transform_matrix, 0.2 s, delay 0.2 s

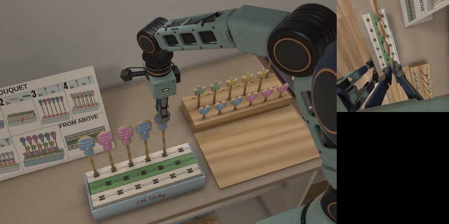R 459 277 276, 2 -1 -100, 100 0 2, 8. Base. Camera -210 452 1095, 62 -18 -76, -32 -95 -3
matrix: 0.003 1.000 0.017 0.459 1.000 -0.003 -0.006 0.277 -0.006 0.017 -1.000 0.276; gripper: 0.008
base: 0.000 0.000 0.000

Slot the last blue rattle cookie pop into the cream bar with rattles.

matrix: -0.005 1.000 0.029 0.456 1.000 0.006 -0.009 0.277 -0.009 0.029 -1.000 0.266; gripper: 0.007
